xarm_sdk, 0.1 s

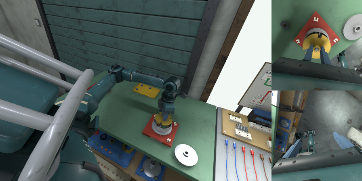R 384 -317 322, 0 0 -100, 0 -100 0, 110. L 465 298 113, 0 0 -100, -16 -99 0, 24. Base. Camera 202 -155 633, 17 80 -58, 98 -18 4
right.set_servo_cartesian([384.3, -317.2, 322.1, 179.9, 0.0, -0.1])
right.set_gripper_position(850)
left.set_servo_cartesian([464.6, 297.5, 113.3, 180.0, -0.2, -9.0])
left.set_gripper_position(188)
base.move(0.0, 0.0, 0.0)

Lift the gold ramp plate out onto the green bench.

right.set_servo_cartesian([384.1, -317.5, 321.6, 180.0, 0.0, -0.1])
left.set_servo_cartesian([462.0, 305.7, 137.7, 180.0, -0.1, -9.0])
left.set_gripper_position(1)
base.move(-0.2, -0.1, 0.0)
